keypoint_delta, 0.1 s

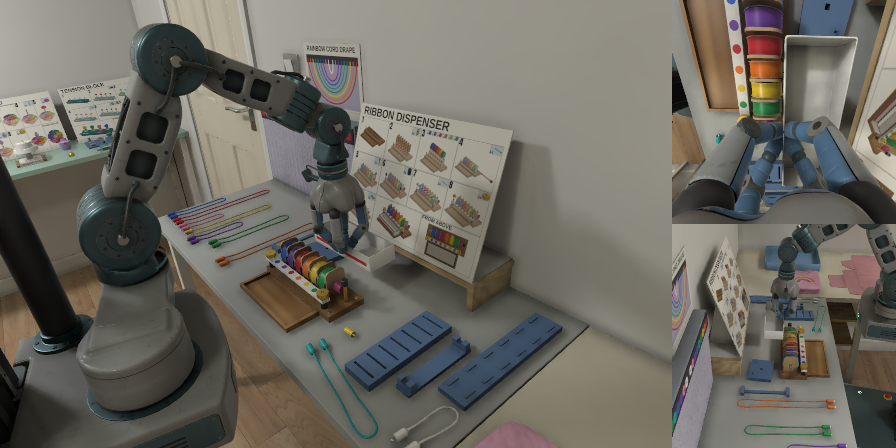R -29 470 806, 3 100 1, 99 -3 -12, 4, tips 0 -11 158, 12 0 157, 0 12 157, -12 0 157. Base. Camera 605, -4 46 89, 100 9 0

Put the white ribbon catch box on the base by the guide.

R429497486510500501501500502t500513494i481500489m500482490r516500491 B500500500
